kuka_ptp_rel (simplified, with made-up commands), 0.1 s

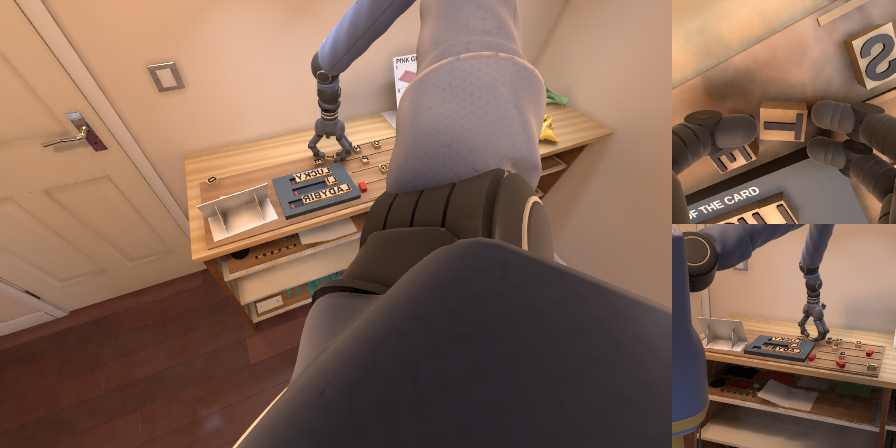R joints -38 118 -10 93 -38 19 -93, 572 -820 28, 1 -1 -100, -92 -39 0, 39, tips 0 -32 158, 15 30 161, -15 30 160. Torso joints 740. Base. Head -59 51. Camera 94 -75 710, 32 -53 -78, -86 -52 0

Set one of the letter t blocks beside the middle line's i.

GRIP(28.9)
